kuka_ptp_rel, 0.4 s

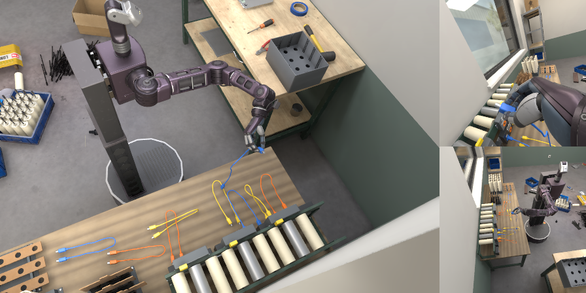R joints 84 -1 68 87 48 69 -59, 336 -572 1216, -5 -84 -54, -100 5 0, 10, tips 12 27 104, 20 49 105, 4 51 105, -8 36 47, -18 35 43. Torso joints 724. Base. Camera -140 -951 2232, 30 39 -87, 87 -49 8

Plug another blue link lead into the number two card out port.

PTP_REL {A1 0.02, A2 0.02, A3 0.02, A4 0.05, A5 0.03, A6 -0.06, A7 -0.05}
GRIP(0.0)
SET_base({forward 58.8, left -10.7, turn_left 0.21})
